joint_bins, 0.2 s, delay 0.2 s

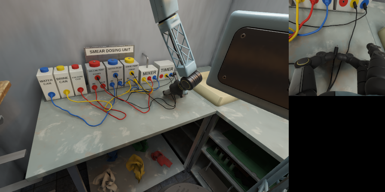R joints 5 86 -24 117 -1 -61 114, 562 -317 825, 58 -36 -73, -41 -91 12, 4, tips 0 -19 159, 30 98 175, 0 8 160, -30 106 170. Torso joints 798. Camera 119 391 1332, 59 -58 -56, -67 -74 7

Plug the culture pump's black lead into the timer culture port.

128 128 128 128 128 128 128 0 128 127 129 128 129 128 128 130 129 128 126 129 128
